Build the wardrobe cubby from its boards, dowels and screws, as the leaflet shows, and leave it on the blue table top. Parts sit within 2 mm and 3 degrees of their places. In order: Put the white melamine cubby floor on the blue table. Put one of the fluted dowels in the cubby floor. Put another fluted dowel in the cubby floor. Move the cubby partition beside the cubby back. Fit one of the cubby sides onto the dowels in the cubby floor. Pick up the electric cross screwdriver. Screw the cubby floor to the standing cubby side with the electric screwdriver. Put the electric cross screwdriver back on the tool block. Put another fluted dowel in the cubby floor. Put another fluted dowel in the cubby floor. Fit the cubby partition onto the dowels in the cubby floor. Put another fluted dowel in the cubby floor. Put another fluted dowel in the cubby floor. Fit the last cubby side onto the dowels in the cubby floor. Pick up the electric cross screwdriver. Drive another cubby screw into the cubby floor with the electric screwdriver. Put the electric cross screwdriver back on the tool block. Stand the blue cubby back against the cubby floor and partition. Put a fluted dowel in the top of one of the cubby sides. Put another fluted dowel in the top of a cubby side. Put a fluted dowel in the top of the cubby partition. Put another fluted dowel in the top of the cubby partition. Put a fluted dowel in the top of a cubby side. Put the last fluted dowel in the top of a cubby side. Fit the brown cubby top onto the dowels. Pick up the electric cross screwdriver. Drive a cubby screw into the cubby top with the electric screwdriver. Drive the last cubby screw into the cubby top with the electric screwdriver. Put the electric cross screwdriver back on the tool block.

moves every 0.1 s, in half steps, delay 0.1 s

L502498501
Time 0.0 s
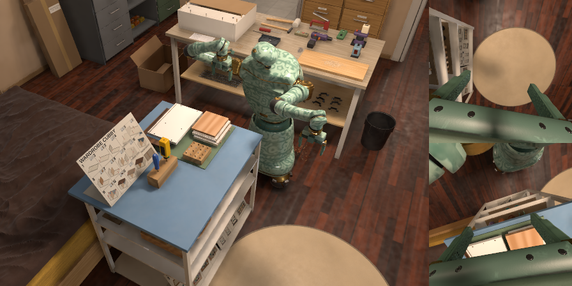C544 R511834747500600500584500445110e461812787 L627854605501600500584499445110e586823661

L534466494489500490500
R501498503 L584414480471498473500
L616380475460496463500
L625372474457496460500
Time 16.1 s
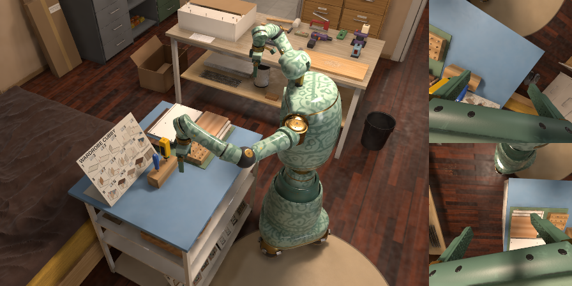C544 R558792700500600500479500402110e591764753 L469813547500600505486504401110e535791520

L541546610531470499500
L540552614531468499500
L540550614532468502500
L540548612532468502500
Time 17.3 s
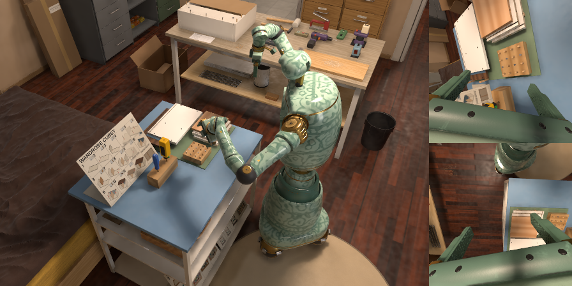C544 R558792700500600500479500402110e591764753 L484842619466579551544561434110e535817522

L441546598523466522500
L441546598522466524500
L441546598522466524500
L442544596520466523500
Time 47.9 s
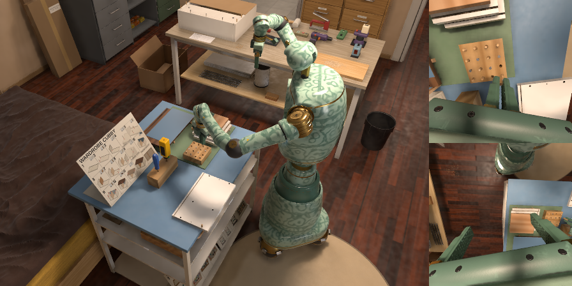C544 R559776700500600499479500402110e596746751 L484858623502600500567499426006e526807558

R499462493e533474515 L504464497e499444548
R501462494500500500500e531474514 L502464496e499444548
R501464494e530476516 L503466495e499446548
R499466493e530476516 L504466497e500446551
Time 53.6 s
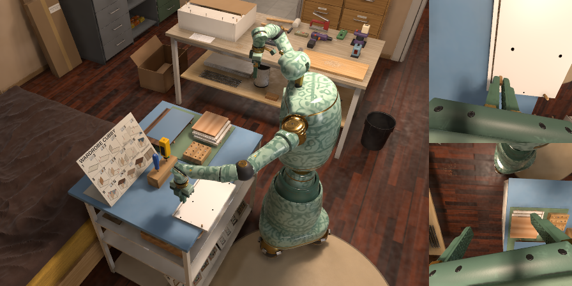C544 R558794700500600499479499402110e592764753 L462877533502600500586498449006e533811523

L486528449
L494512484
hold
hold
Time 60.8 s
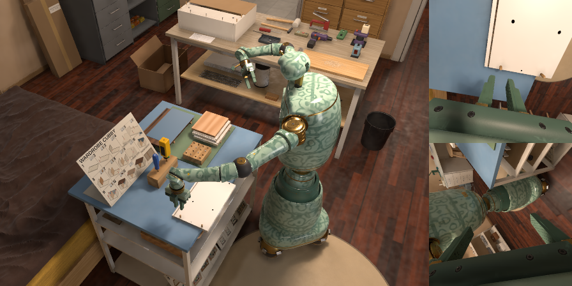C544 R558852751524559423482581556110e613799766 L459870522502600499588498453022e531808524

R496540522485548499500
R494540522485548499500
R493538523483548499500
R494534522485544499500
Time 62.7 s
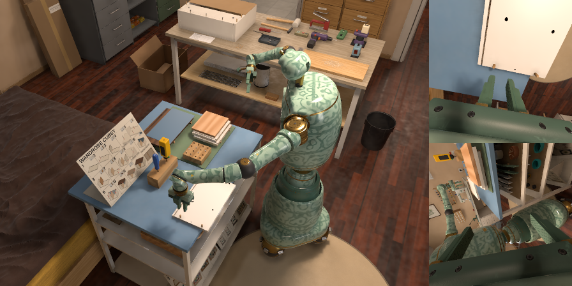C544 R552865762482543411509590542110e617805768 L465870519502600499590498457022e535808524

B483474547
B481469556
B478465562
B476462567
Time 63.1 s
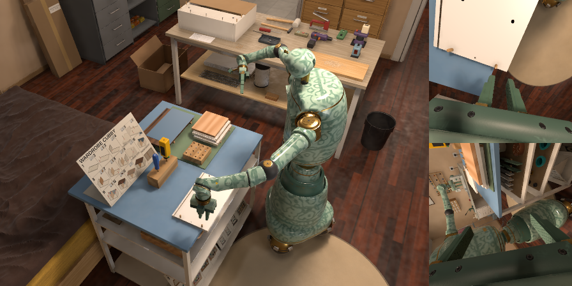C544 R540865759499543410501590543110e602806777 L499870504502600499596498473022e568808521

B475460570
B475457574
L457526493 B477458572
L472514485 B477461568
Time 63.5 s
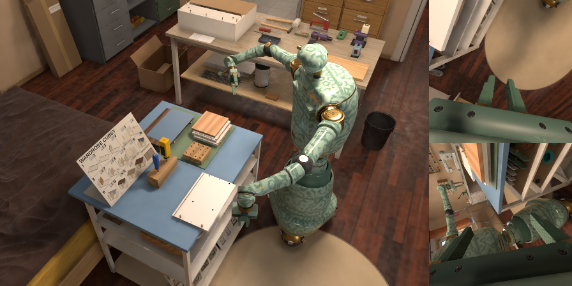C544 R529865754516543411493590542110e585807780 L538870497502600500600498492022e593809528

L491502481 B477464564
R505498494 L493504477 B479468557
L484510477500498500500 B482472549
L486508474 B486477541
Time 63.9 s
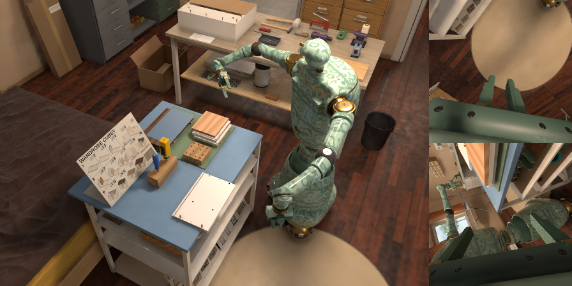C544 R518865746534543416484590540110e563807782 L578870497501600500599499511022e627809541

R505500494502500501500 B489483531
L502506468500494500500 B493490520
L502508468 B497495509
L502510468501494498500 B498495507
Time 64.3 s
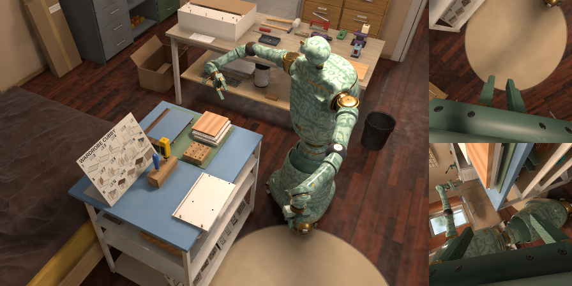C544 R515865742539543419481590539110e558807782 L592870497501600500598499518022e636809546

L503508470 B498491514
L505504471 B497483525
L502504472500494500500 B495476536
B494469547
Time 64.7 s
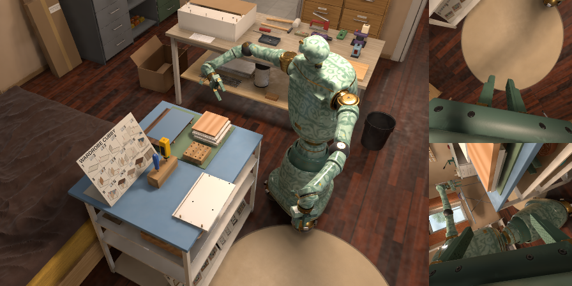C544 R510864739544544421479590538110e552807782 L601870498501600500597499524022e641809550

L504506473 B493464555
B492459562
L497498488 B493457567
R498504523 L482476525498504499500 B492454570
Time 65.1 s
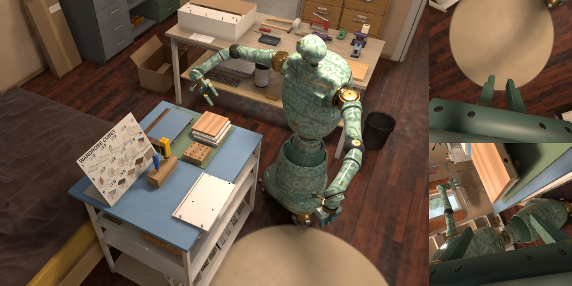C544 R497864724557545431472589535110e532807779 L632874502501600502590498544022e661809564

R492506527 L480474533 B490451571
L494498513 B491451571
R501500489 L502510501 B492454568
L501504503502502501500 B492458563
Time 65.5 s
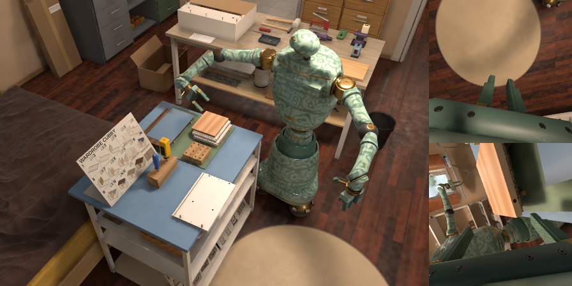C544 R482865710572544447465590526110e501808765 L665871527502600501578498563022e689808594

B493463556
R499498502500502500500 B494468548
B495474539
B496481529
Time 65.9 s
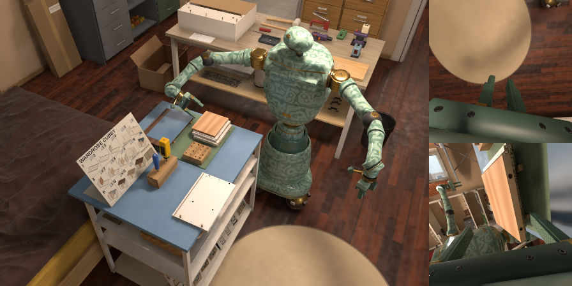C544 R475865697579543458462590521110e486808755 L683871545501600502568498574022e697808614

B497488518
hold
L500500500
hold
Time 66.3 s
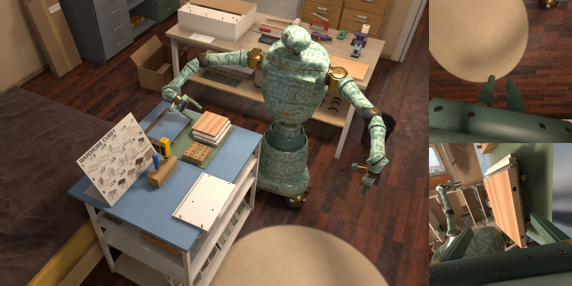C544 R474865694581544460461590520110e483808752 L687871549501600502565498576022e698808619

hold
hold
hold
hold
R494490508497504501500
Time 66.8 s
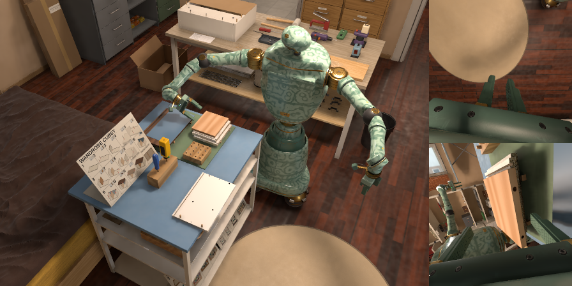C544 R474865694581544460461590520110e483808752 L687871549501600502565498576022e698808618

R489482515495506502500
R492486512496504500500
hold
hold
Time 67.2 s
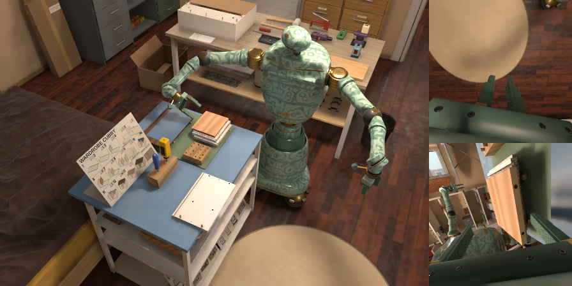C544 R472863697579543457461590519110e483807755 L687871549501600502565498576022e698808618

hold
R511506496
R520510490
R523512489
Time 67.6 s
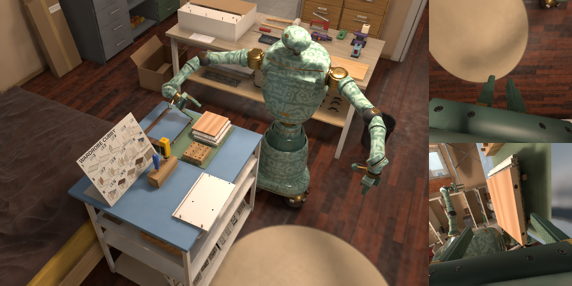C544 R473863696579543457461590519110e483807756 L687871549501600502565498576022e698808618

R523512489
R523510489
R523510489
R522510490
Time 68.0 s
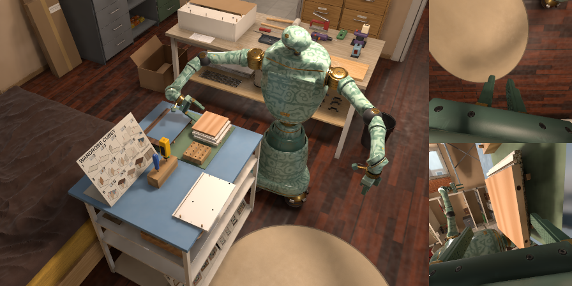C544 R479866693579543457462590519110e483807757 L687871549501600502565498576022e698808618

R521510492
R519510491
R517506492498500499500
R508490497493500488500
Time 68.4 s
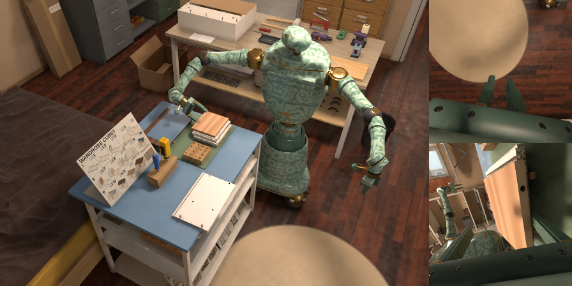C544 R483868691579543457462590519110e484807757 L687871549501600502565498576022e698808618

R498476504487500476500
R496482503491500482500
hold
hold
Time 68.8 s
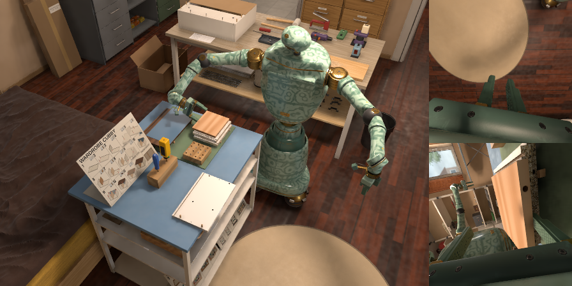C544 R483866691584531454472595513110e483809755 L687871549501600502565498576022e698808618

R502496501500500500460
R500498500498500499460
R500498500498500499460
R502498501500500500460
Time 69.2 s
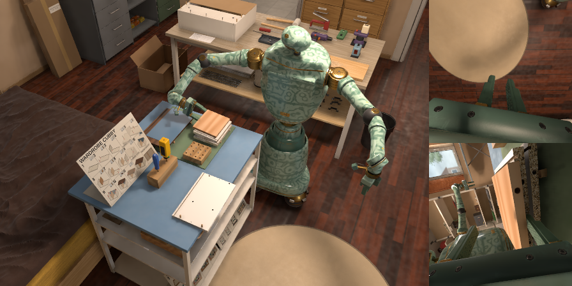C544 R483866690584530454473595512074e483810755 L687871549501600502565498576022e698808618

R502498501500500500460
R500498500500500500464
hold
hold
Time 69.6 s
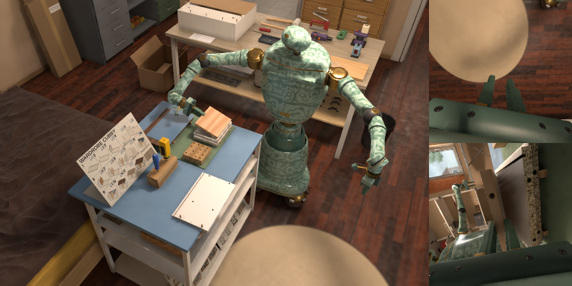C544 R483866690584530454473595512016e483810755 L687871549501600502565498576022e698808618

hold
hold
hold
R501498503
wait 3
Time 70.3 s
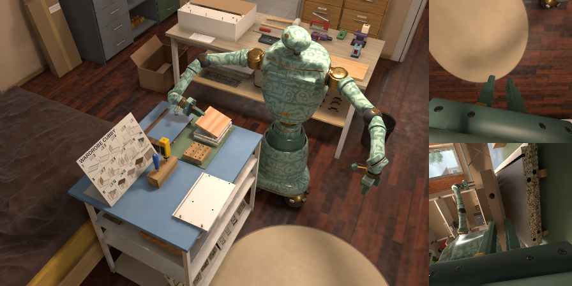C544 R483865690584530454473595513016e483809755 L687871549501600502565498576022e698808618

R499476502
R494456504
R489448508498508499500
R485450513499520497500
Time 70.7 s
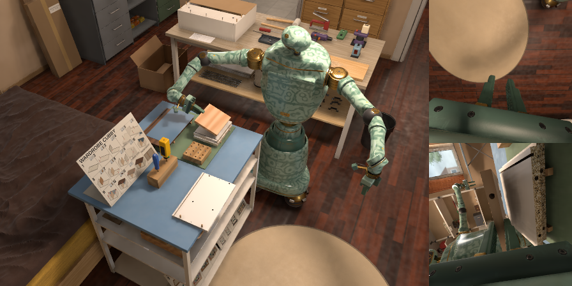C544 R482860691583531454472595513016e483807757 L687871549501600502565498576022e698808618

R475472519499534497500
R466494526499544497500
R461506531499548497500
R461508532500550500500
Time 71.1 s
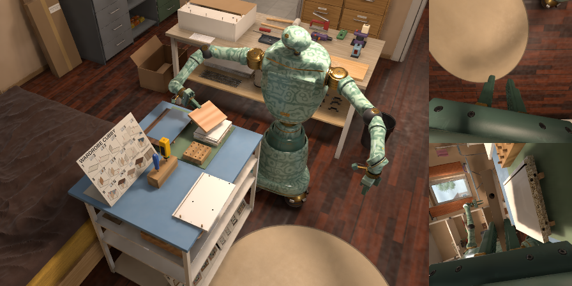C544 R476855695567530432477595520016e487802770 L687871549501600502565498576022e698808618

R462508535500550500500
R462506535498548499500e529488556
R459506536498548499500e531492552
R459508536499548497500
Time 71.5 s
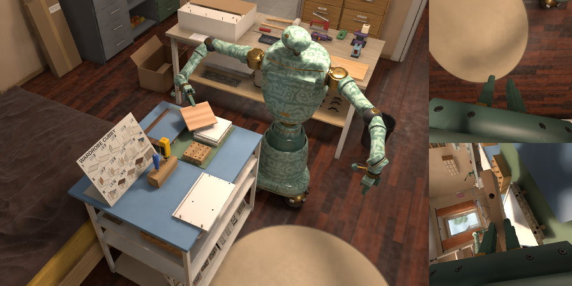C544 R467857703536531412487595527016e493798783 L687871549501600502565498576022e698808618

R458508538501550498500
R458506538500550500500
R460506539499548502500
R457506540497548501500
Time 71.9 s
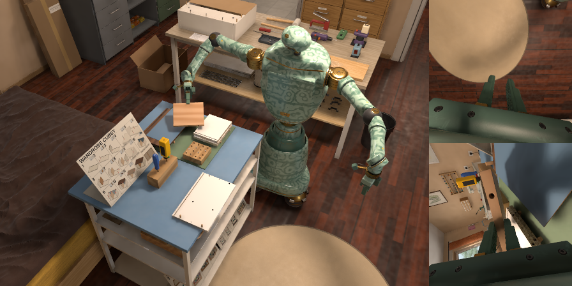C544 R457859711499531405499595531016e501795794 L687871549501600502565498576022e698808618

R456506541498548499500
R458508542500548500500
R464518538499544502500
R474526532497534501500
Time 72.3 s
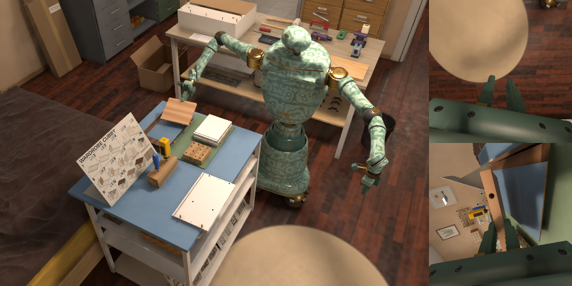C544 R446863721460531414512595529016e512800804 L687871549501600502565498576022e698808618

R486518516498518499500
R496504505
hold
hold
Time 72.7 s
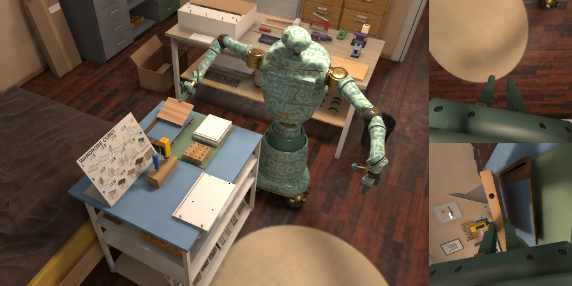C544 R445865723454532417515595528016e515804806 L687871549501600502565498576022e698808618

R498506504494500504500
R496514505491500505500
R496514503
R499512502500500500540
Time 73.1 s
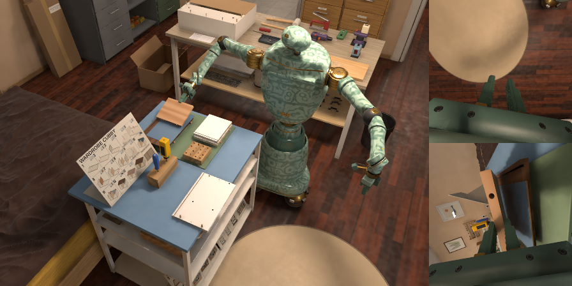C544 R444868724453528416513596525016e514808805 L687871549501600502565498576022e698808618

R502506501500500500540
R502500501500500500540
R499498502500500500540
R499498502499500502540
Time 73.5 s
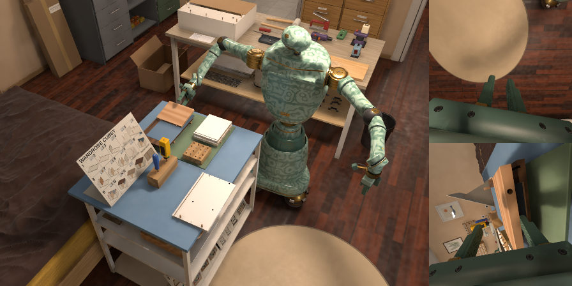C544 R444869723454529416514596525085e514808805 L687871549501600502565498576022e698808618

hold
R502500501501500498500
R499510497512500493500
R496518494524500487500
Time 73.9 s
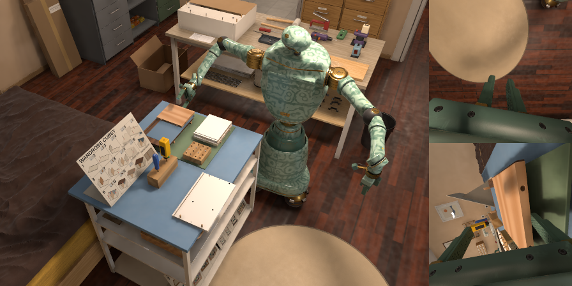C544 R444870723454533417516594529110e513806804 L687871549501600502565498576022e698808618

R498514495518500491500
hold
hold
hold
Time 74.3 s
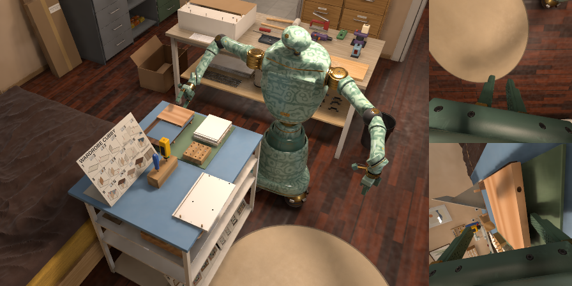C544 R443872722456541420520591536110e510803802 L687871549501600502565498576022e698808618

R505496509503500499500
R509492519
R511488523503502499500
R513488524
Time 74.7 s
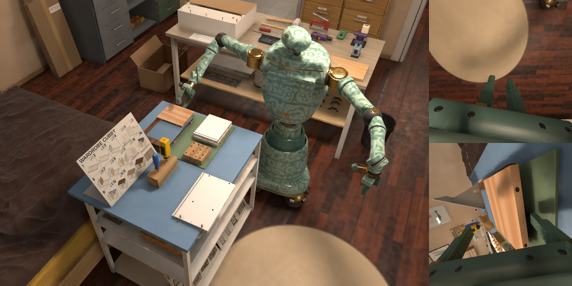C544 R445871725456543421520590537110e511801803 L687871549501600502565498576022e698808618

R513488524
R514486526
R514484526
R513484524
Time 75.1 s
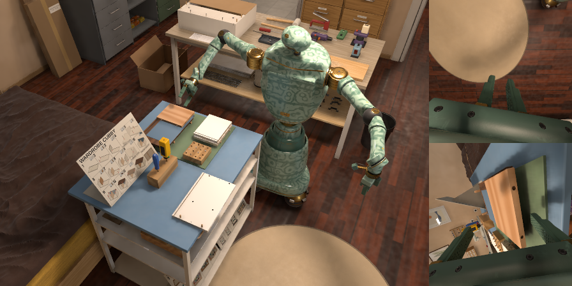C544 R448868731455543422521590538110e515797806 L687871549501600502565498576022e698808618

R508490515
hold
hold
hold
hold
